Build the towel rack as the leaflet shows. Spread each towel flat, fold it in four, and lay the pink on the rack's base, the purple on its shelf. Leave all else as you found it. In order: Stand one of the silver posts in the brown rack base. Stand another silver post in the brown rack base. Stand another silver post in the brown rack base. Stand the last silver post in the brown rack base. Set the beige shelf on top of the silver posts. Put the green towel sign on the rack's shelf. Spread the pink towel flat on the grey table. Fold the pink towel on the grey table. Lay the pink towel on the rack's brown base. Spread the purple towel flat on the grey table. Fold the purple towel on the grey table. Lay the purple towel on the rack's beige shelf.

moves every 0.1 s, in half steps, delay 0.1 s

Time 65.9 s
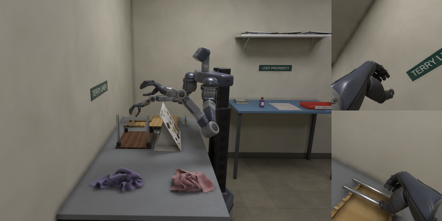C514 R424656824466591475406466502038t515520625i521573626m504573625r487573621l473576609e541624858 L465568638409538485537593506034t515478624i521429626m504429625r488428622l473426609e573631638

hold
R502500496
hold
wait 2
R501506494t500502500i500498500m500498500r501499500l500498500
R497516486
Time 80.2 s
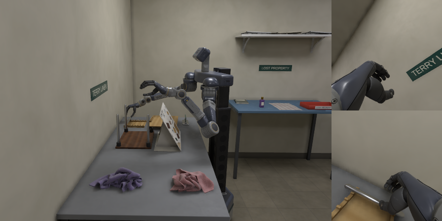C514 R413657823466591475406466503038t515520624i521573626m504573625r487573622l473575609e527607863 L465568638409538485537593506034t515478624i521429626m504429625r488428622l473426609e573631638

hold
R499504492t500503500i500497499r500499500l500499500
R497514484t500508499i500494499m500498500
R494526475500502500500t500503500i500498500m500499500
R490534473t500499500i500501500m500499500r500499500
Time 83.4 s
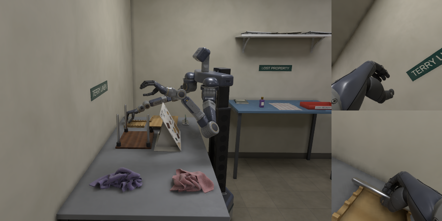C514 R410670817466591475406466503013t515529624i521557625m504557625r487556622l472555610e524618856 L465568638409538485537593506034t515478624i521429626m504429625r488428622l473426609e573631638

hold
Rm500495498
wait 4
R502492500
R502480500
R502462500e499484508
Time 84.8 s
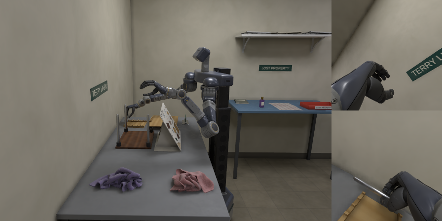C514 R411655814464590476407462499012t516529624i520557625m504556625r488555621l473553609e525612860 L465568638409538485537593506034t515478624i521429626m504429625r488428622l473426609e573631638

R533456447518470528500e523498510
R537458443519468530500e519496510
R537460441519468530500
R537460439519466530500
R537460441519466530500
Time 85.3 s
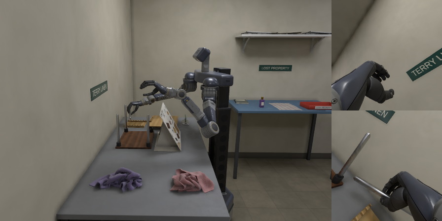C514 R421642798445581479428441462012t516529624i520557625m504556625r488555621l473553609e532610863 L465568638409538485537593506034t515478624i521429626m504429625r488428622l473426609e573631638

R537460441519468530500
R537460443519468530500
R537460443519466530500
R537464445519466530500
R537468447519468530500t499518494i500490496r500499500l500501500
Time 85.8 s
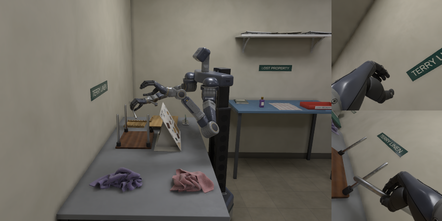C514 R430631782431567474464436432012t516529624i520557625m504556625r488555621l473553609e530601866 L465568638409538485537593506034t515478624i521429626m504429625r488428622l473426609e573631638

R536474453519468530500
R537488463519468530500
R536498473519466530500
R538504479519466530500
R538508481519468530500
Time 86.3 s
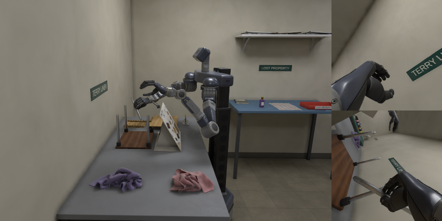C514 R440628771423551462506446416012t516529624i521557625m504556625r488555622l473554609e528593867 L465568638409538485537593506034t515478624i521429626m504429625r488428622l473426609e573631638

R538508481519468530500
R536508481521468530500
R536508481522468528500
R536506481520468528500
R536508481519466530500
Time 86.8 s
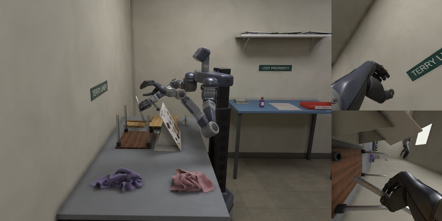C514 R450630765425539447545471416012t516529624i521557625m504556625r488555622l473554609e524587866 L465568638409538485537593506034t515478624i521429626m504429625r488428622l473426609e573631638

R536508481519466530500
R536506483521468530500
R536506483520468528500
R536508483514464523500t498517495r500498499l500499500
R534508483511460517500e466480481
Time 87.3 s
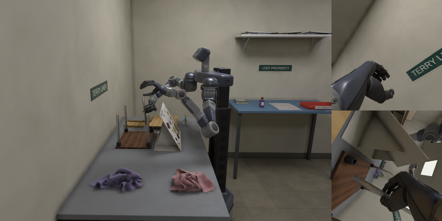C514 R460632760436530429574501433012t516529624i521557625m504556625r488555622l473554609e519581863 L465568638409538485537593506034t515478624i521429626m504429625r488428622l473426609e573631638

R533508485505458510500e460482476
R533510487502456504500
R531510489500456500500
R527508490500462500500
R519504494500474500500
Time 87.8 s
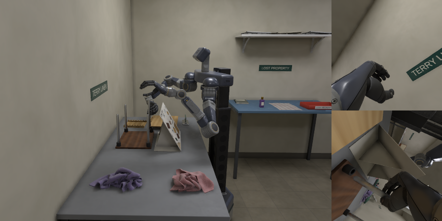C514 R469635756465529411593506465012t516529624i521557625m504556625r487555622l473553609e510579857 L465568638409538485537593506034t515478624i521429626m504429625r488428622l473426609e573631638

R512502497500486500500
R506500499500494500500
hold
R502498500
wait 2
R504502502
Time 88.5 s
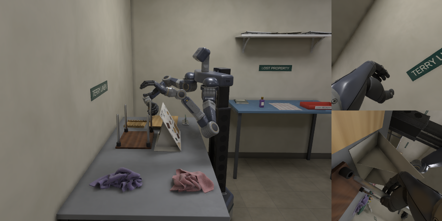C514 R471636755474529408596506474012t516529624i521557625m504556625r487555622l473553609e506580854 L465568638409538485537593506034t515478624i521429626m504429625r488428622l473426609e573631638

R506506503500500502500
R508510503500498504500
R508512503500498504500
R504512502
R502514500t497518495m500495498r500499500l501499499
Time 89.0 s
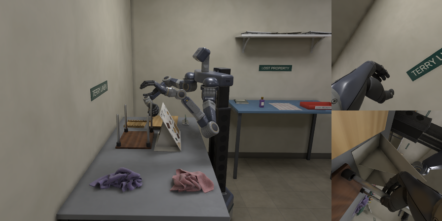C514 R472639755474529408596508475012t516529624i521557625m504556625r487555622l473553609e506582855 L465568638409538485537593506034t515478624i521429626m504429625r488428622l473426609e573631638

R502516500
R504518500
R502520500
R502520502t498518494r500498499l500501500
R502514502
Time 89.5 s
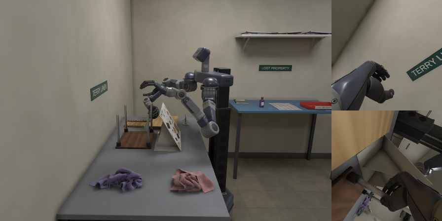C514 R472644755474529408597508475012t515529625i521557625m504556625r487555622l473553609e505585854 L465568638409538485537593506034t515478624i521429626m504429625r488428622l473426609e573631638

R502510500
hold
hold
hold
Rt499509498i500495499m500497499r500499500
Rt499500500i500499500m500499500r500500501
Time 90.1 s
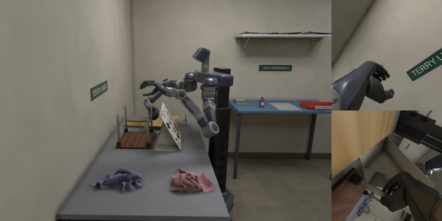C514 R472646755474529408597508475012t515529624i521557625m504556625r487555622l473554609e505586854 L465568638409538485537593506034t515478624i521429626m504429625r488428622l473426609e573631638

Rt500498500i500501500m500501500r500502500l500502500
Rt500498500i500503500m500503500r500503499l500503500
Rt500497500i500504500m500504500r500504499l500505500
Rt500494500i500509500m500511500r500512500l500509500
Rt500490500i500515500m500515500r500518500l499518501
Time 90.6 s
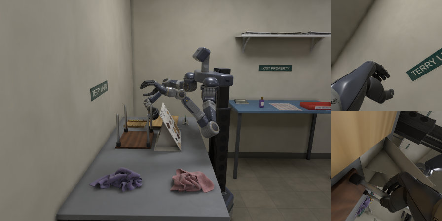C514 R472646755474529408597508475020t515525625i521561626m503560626r487559621l473559609e505586854 L465568638409538485537593506034t515478624i521429626m504429625r488428622l473426609e573631638

Rt500494500m500513500
Rl500511500
hold
Rr501500500
Rm501500500
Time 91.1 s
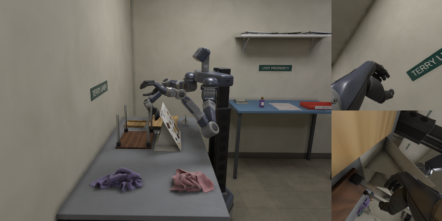C514 R472646755474529408597508475042t515518625i521575626m503575626r487576621l473577609e505586854 L465568638409538485537593506034t515478624i521429626m504429625r488428622l473426609e573631638

hold
hold
hold
R502498502
R504498504
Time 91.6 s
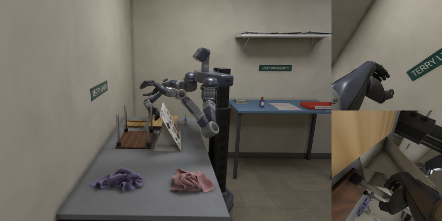C514 R472646755474529408597508475042t515518625i521575626m504575626r488576621l473577609e505586854 L465568638409538485537593506034t515478624i521429626m504429625r488428622l473426609e573631638

R503496508
R507490517
R510484527
R513478537e521478518
R516474546e528470521
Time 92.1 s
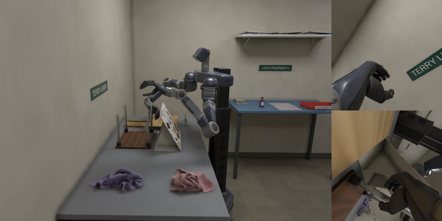C514 R473643760474529408596508475042t515518625i521575626m504575626r488576621l473577609e509583857 L465568638409538485537593506034t515478624i521429626m504429625r488428622l473426609e573631638

R516470550e534470523
R514466549e534472521
R508464545e531472517
R506462541e523472510
R505466533
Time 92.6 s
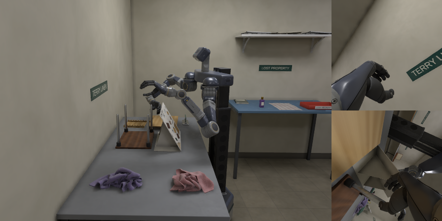C514 R476635772473529408596508475042t515518625i521575626m504575626r488576621l473577609e517576862 L465568638409538485537593506034t515478624i521429626m504429625r488428622l473426609e573631638

R502476522
R501486514
hold
hold
hold
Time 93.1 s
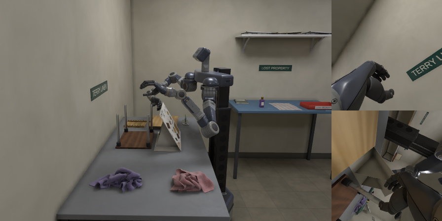C514 R476630778474529408596508475042t515518625i521575626m504575626r488576621l473577609e520572863 L465568638409538485537593506034t515478624i521429626m504429625r488428622l473426609e573631638

hold
hold
R502500498
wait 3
R504496500 L502496500
R504490500e498490500 L502490500e500488498
R502478500e498480500 L504480500e502478500
